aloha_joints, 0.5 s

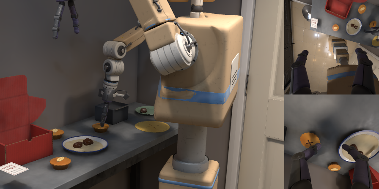R joints 90 31 -114 96 -60 -10 48, 427 -237 75, 16 4 -99, -28 96 0, 57, tips 0 -37 146, 0 37 147. L joints 153 -9 -146 64 -74 82 -130, 399 153 493, 1 0 -100, 0 -100 0, 126, tips 0 75 146, 0 -74 147. Torso joints 609. Base. Camera -261 1464 681, 28 -92 -26, -95 -30 3
[2.679, -0.157, -2.551, 1.124, -1.296, 1.426, -2.270, 1.00, 0.000, 0.075, 0.146, 0.000, -0.074, 0.147, 1.572, 0.536, -1.986, 1.669, -1.049, -0.170, 0.830, 0.45, 0.000, -0.037, 0.146, 0.000, 0.037, 0.147, 0.609, 0.000, 0.000, 0.000]

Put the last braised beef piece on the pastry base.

[2.679, -0.159, -2.555, 1.123, -1.294, 1.428, -2.271, 1.00, 0.000, 0.075, 0.146, 0.000, -0.074, 0.147, 1.621, 0.944, -2.083, 1.859, -0.948, -0.235, 0.659, 0.46, 0.000, -0.038, 0.146, 0.000, 0.036, 0.146, 0.609, 0.000, 0.000, 0.000]
